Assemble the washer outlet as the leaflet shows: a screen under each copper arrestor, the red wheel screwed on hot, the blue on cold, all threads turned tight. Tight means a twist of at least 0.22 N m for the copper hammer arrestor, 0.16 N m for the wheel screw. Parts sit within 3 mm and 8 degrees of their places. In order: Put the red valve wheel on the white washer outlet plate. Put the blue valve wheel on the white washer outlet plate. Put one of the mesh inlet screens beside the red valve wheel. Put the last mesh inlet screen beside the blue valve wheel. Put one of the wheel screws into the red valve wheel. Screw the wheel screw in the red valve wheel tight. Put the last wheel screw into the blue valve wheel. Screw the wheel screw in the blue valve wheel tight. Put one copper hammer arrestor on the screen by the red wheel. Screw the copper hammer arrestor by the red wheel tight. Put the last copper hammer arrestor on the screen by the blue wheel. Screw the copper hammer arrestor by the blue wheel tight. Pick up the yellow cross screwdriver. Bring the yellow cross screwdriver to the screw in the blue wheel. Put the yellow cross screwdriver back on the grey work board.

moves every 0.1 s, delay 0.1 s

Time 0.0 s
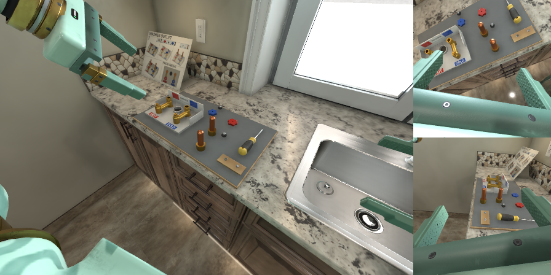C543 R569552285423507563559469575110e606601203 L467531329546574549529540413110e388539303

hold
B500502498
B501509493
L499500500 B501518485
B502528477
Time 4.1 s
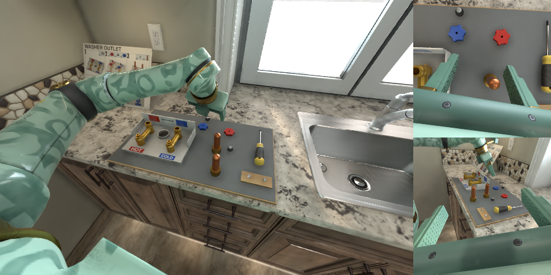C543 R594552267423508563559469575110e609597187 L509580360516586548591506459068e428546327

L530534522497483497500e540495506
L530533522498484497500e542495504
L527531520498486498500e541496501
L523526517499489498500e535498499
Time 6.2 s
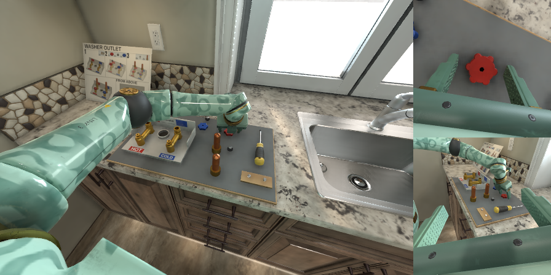C543 R594552267423508563559469575110e609596187 L528612377505588547600499491068e458550327

L500500500500500500460
L500500500500500500460
L500499499500500500490
L499499499500500500490
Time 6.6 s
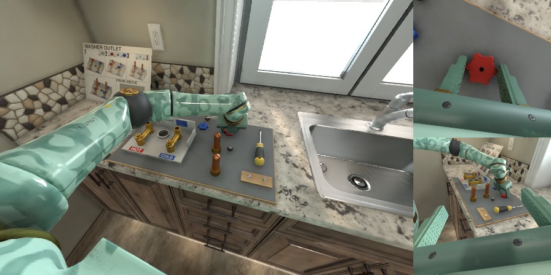C543 R594552267423508563559469575110e609596187 L528612377505588547600499491046e458550327

L499499500500500500490
L500498500
L500493500
L500485500
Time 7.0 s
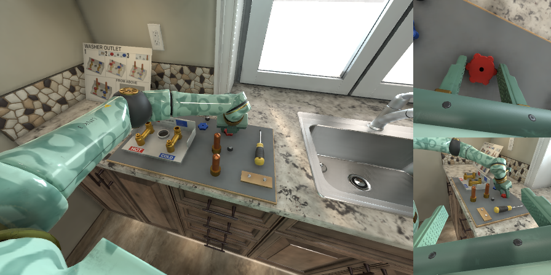C543 R594552267423508563559469575110e609596187 L528612377505588547600499491046e458550327

L499473499500502500500
L496463498499504500500
L486456497499506500500
L474456495499508501500
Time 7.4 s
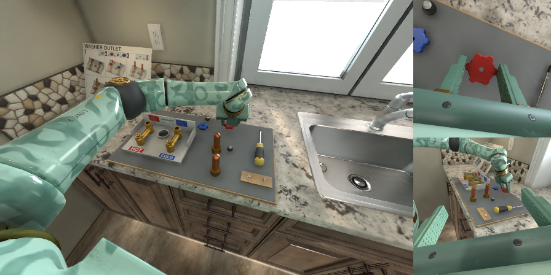C543 R594552267423508563559469575110e609596187 L527600376507588546599499487046e455545328

L461465492499509501500
L451478490499510500500
L446491489498512500500
L444499489498513501500
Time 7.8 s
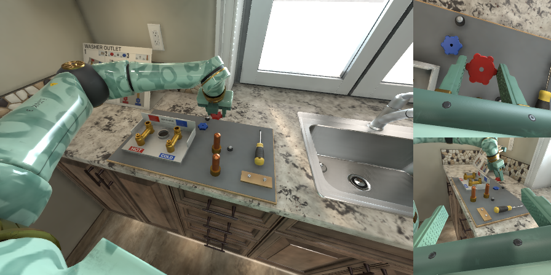C543 R594552267423508563559469575110e609596187 L510587373513589545596499474046e437536328

L444503489499513501500
L444503488500513500500
L444503488500513500500
L443503488500513500500
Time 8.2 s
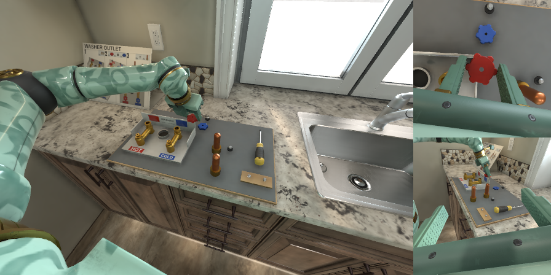C543 R594552267423508563559469575110e609596187 L487588368520589541590500456046e412537321

L443504488500513500500
L444503488500512500500
L444503488500512500500
L445503488500511500500
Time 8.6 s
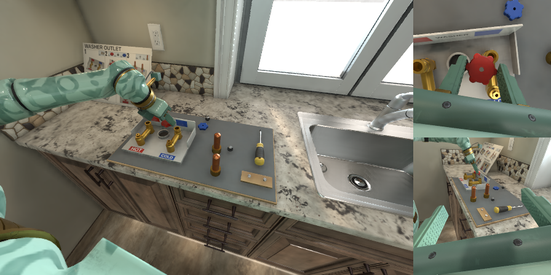C543 R594552267423508563559469575110e609596187 L464589363528589537580499440046e391539306

L447505489501510500500
L450507489501508500500
L460510491500506500500
L472512494500504500500
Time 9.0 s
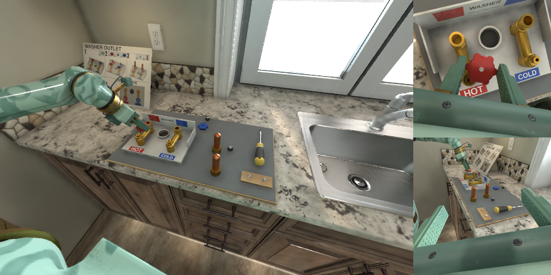C543 R594552267423508563559469575110e609596187 L443592359533588534572500430046e378540288

L485509497
hold
hold
hold
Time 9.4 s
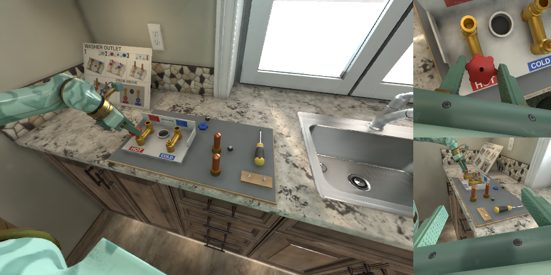C543 R594552267423508563559469575110e609596187 L438595358534588533570499428046e375540282

L500499500
hold
L501501500500501500500
L502503499
L503504499
L502504499500500499500
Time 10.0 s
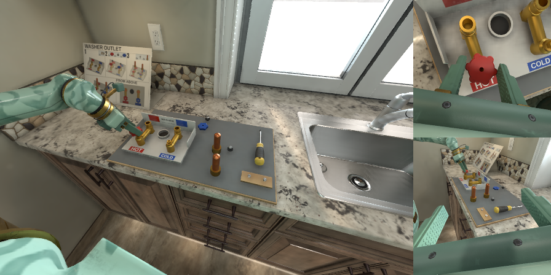C543 R594552267423508563559469575110e609596187 L438595358535588532569499428046e375540283

L501504499
L500504499
L500505499
L500506500
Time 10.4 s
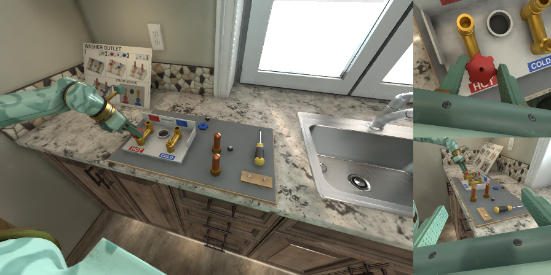C543 R594552267423508563559469575110e609596187 L439597357535588533569499428046e375540283

L500508500
L500500500
hold
hold
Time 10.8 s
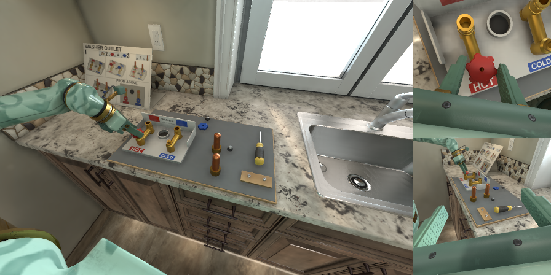C543 R594552267423508563559469575110e609596187 L439597357535588533569499428046e375540283

hold
hold
hold
hold
L499500499501500499500
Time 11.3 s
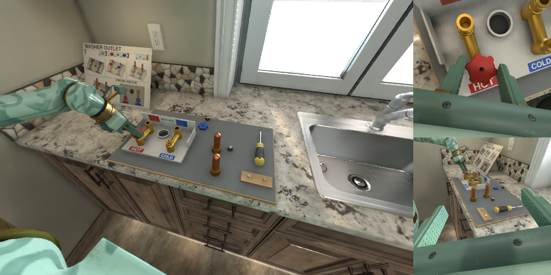C543 R594552267423508563559469575110e609596187 L439597357535588532569499428046e375540283

hold
L499500499501500499500
L500501499
hold
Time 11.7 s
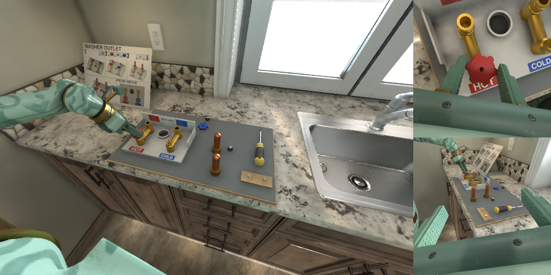C543 R594552267423508563559469575110e609596187 L438597357537587534569499428046e375540282

L500502500
L500503500
L500504500
L500504500
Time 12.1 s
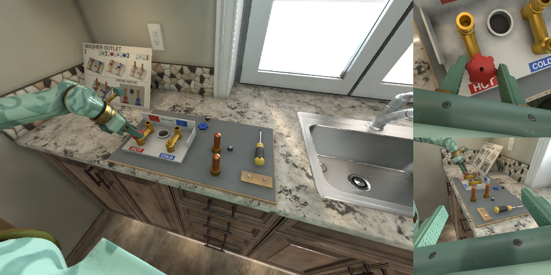C543 R594552267423508563559469575110e609596187 L439598357536587534569499428046e375540282

L500503500
hold
hold
L500501499500500500522
hold
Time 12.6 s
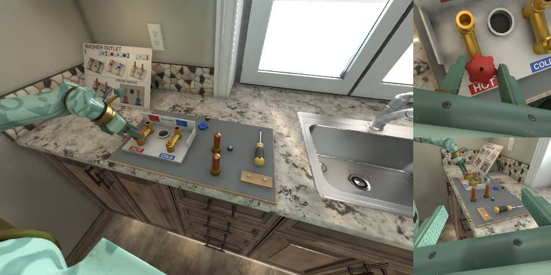C543 R594552267423508563559469575110e609596187 L439599357536587534569499428046e375540282

hold
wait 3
L499498500
L498493499
L499486498
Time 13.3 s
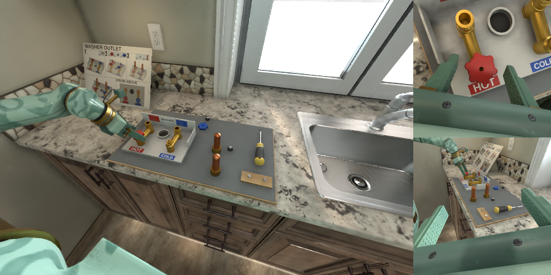C543 R594552267423508563559469575110e609596187 L439599357536587534569499428068e375540282

L506480500499497501500
L516477504497495501500
L531481511495492501500
L542488518494489502500
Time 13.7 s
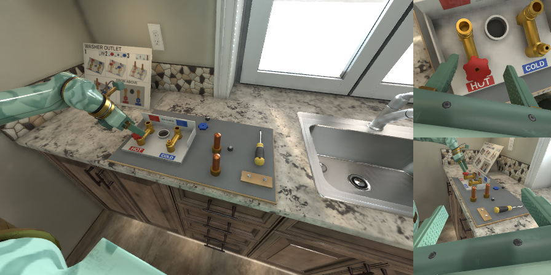C543 R594552267423508563559469575110e609596187 L441592357534588533572498430068e376539284

L547495521494486502500
L548498521494485502500
L548499520494484503500e544497547
L548499520494483503500
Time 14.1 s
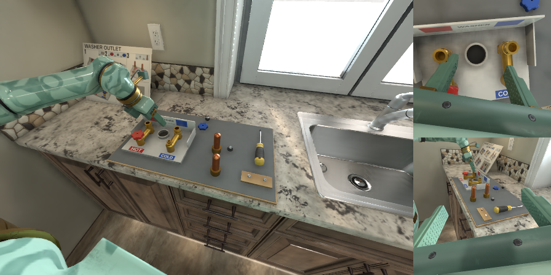C543 R594552267423508563559469575110e609596187 L459589365526592531583495445068e388540303

L548499520494483503500
L547501520494483503500
L547503520495484504500
L546507520496485504500
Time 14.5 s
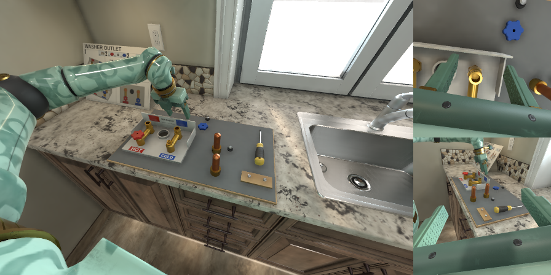C543 R594552267423508563559469575110e609596187 L479589374514595527594495467068e410539320

L542514518498486503500
L534521516498488502500
L521525511499492502500
L510525507500495501500
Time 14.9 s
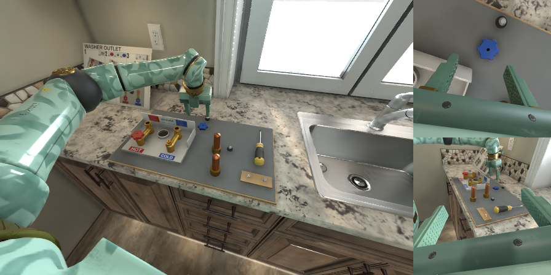C543 R594552267423508563559469575110e608596187 L496595382504597524599499488068e434540328

L502517503
hold
hold
hold
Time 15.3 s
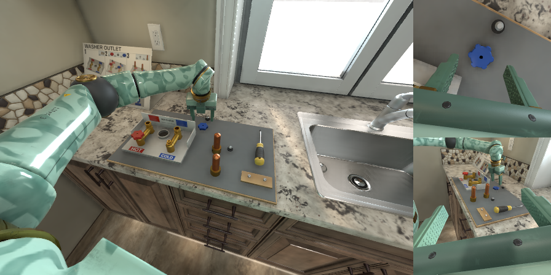C543 R594552267423508563559469575110e609596187 L499602384502597524600500492068e439543329

L500500499
hold
L499504501
L499511503
L500517503
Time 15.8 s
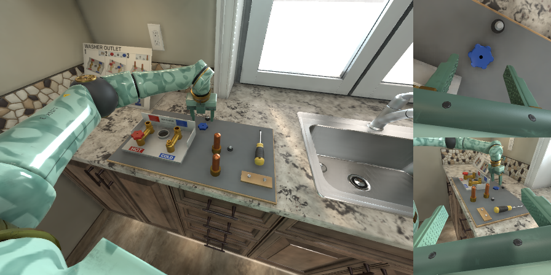C543 R594552267423508563559469575110e609596187 L499602384502597524600500492068e439544329

L500520503
L500519502
L499516502500501501500
L499511501
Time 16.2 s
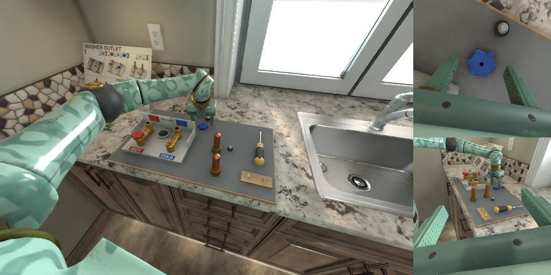C543 R594552267423508563559469575110e609596187 L499610385502597524600500492068e440548328

L500505500500500500500
hold
hold
hold
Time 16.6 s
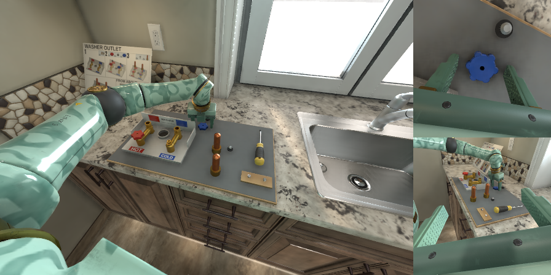C543 R594552267423508563559469575110e609596187 L499613385502597524600500491068e441549328

hold
L500499500500500500460
L500499500500500500460
L500500500500500500460
L499500499500500500490
L499500499500500500490
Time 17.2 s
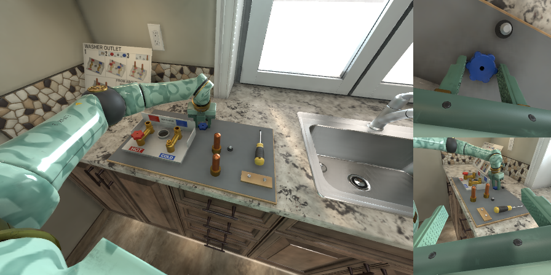C543 R594552267423508563559469575110e609596187 L499613386502597524600500491046e441549328

L500500499500500500490
L500499500
L500493500
L500484500
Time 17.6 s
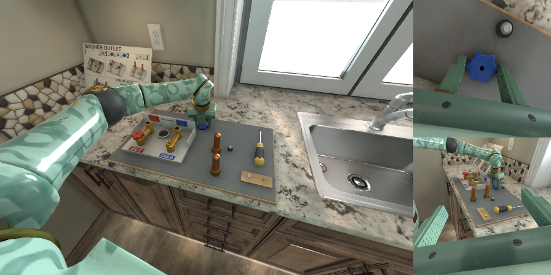C543 R594552267423508563559469575110e609596187 L499613385502597523600500491046e441549328

L499472499500499500500
L497463496500497500500
L490458487500494500500
L482459477499492500500
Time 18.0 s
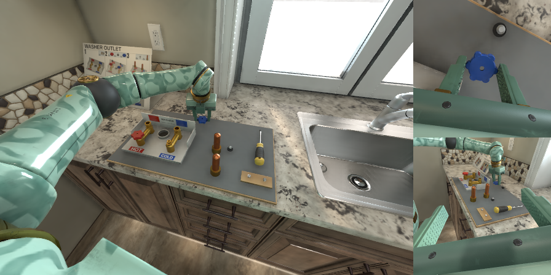C543 R594552267423508563559469575110e609596187 L498601384501597524600500494046e440544329

L473471467499490500500
L467486459499490500500
L464501455499489500500
L463508455499489500500
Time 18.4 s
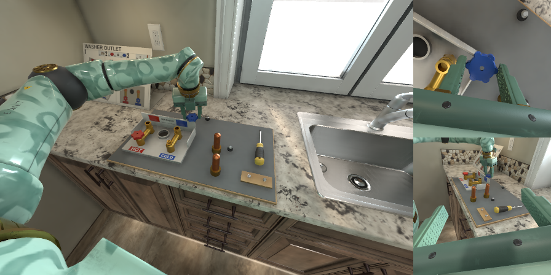C543 R594552267423508563559469575110e609596187 L487591370498597524600500508046e425537326

L465511457499490501500
L467510460499492501500
L472509465499494500500
L478507473499495500500
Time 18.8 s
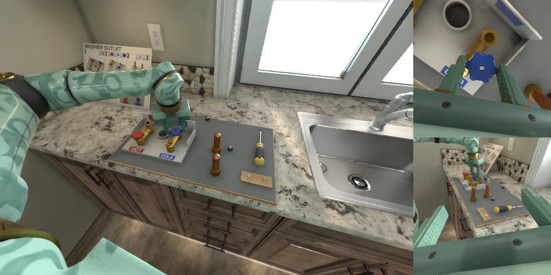C543 R594552267423508563559469575110e609596187 L473594353495597524598500521046e408539319

L488504484
hold
hold
L500500500
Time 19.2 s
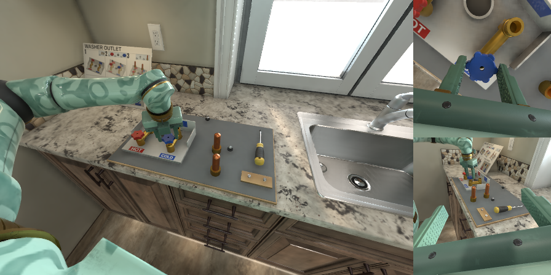C543 R594552267423508563559469575110e609596187 L468596348494597523597500524046e402540315

L499500500
L499502500
L499504501
L499505501501500501500
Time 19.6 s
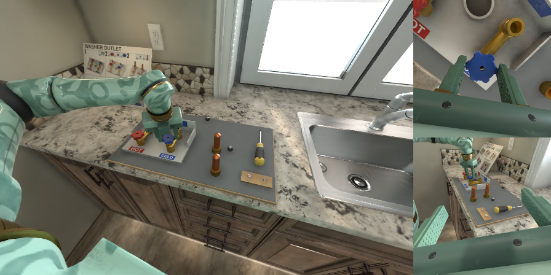C543 R594552267423508563559469575110e609596187 L468596348494597523597500524046e402540315

L499505500
L500505499
L500505500
L500505500
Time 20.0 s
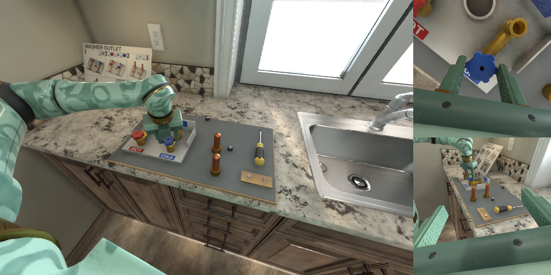C543 R594552267423508563559469575110e609596187 L468599348493597523597501524046e402541316

L500504500
L500503499
hold
hold
